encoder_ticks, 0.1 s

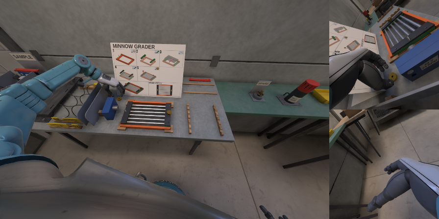R joints -29 74 -54 124 -49 -76 -132, 212 -399 783, 84 22 -49, 0 -91 -42, 96, tips 15 -12 123, 21 106 124, 4 106 125. L joints 56 62 -49 62 109 -74 -77, 499 451 898, 0 0 -100, -43 90 0, 35, tips 15 -22 124, 23 -71 126, 6 -72 126. Torso joints 320. Base. Head 18 52. Camera 135 24 1368, 58 19 -79, 32 -95 0
1716,2885,1436,3454,1489,1189,546,96,15,-12,123,21,106,124,4,106,125,2684,2752,1487,2752,3286,1206,1167,35,15,-22,124,23,-71,126,6,-72,126,320,0,0,2048,2258,2641

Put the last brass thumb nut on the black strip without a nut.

1715,2885,1436,3454,1489,1189,547,96,15,-12,123,21,106,124,4,106,125,2665,2735,1488,2727,3285,1222,1142,35,15,-22,124,23,-71,125,6,-72,126,320,0,0,2048,2257,2641
